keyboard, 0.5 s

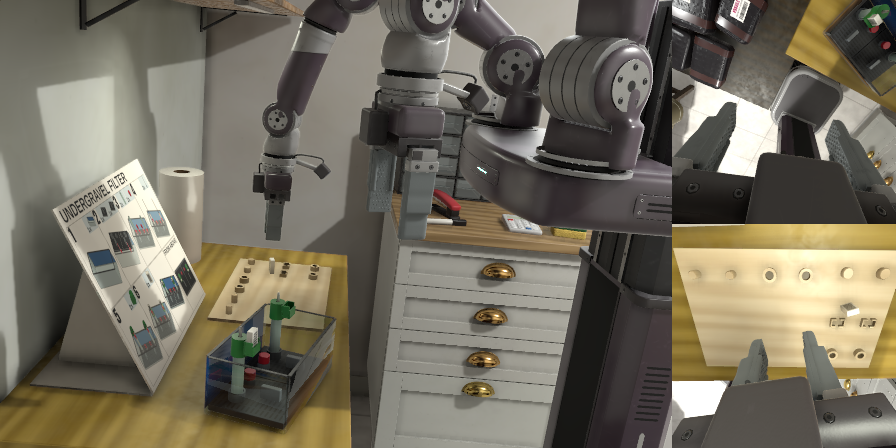R -91 386 1256, -2 100 -1, -15 1 99, 39. L 83 186 710, 1 100 1, -27 0 96, 94. Base. Camera 519, 3 28 96, 100 -9 0

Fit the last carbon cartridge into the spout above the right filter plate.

R> a2 f51 w91 q6 l1
